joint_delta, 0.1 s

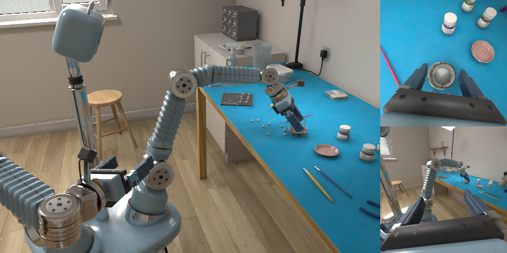R joints 16 9 27 93 61 100 70, 362 -56 209, -44 90 -7, 87 44 22, 94. L joints 73 -3 13 83 13 50 142, 346 688 49, 52 33 -79, 53 -85 0, 76. Torso joints 237. Camera 961 -365 634, -69 57 -45, 65 76 -3

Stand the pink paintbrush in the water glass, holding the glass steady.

R493502502504502485508500 L500494498493501513501500
